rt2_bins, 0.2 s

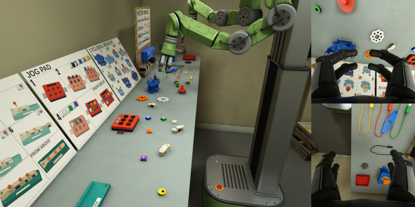R 376 -513 206, 0 0 -100, 99 12 0, 126, tips 18 -74 147, 18 74 147, -18 74 147, -18 -74 147. L 493 118 135, 23 4 -97, -16 99 1, 24, tips 19 20 131, 18 -20 130, -18 -20 130, -18 20 131. Base. Camera 318 1237 445, 17 -90 -40, -98 -18 -1

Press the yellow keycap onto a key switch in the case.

0 128 128 128 128 128 128 0 128 128 128 128 128 128 128 128 128 128 128 128 119 85 128 128 127 133 207 128 128 128 128 128 128 128 128 128 128 128 128 128 128 128
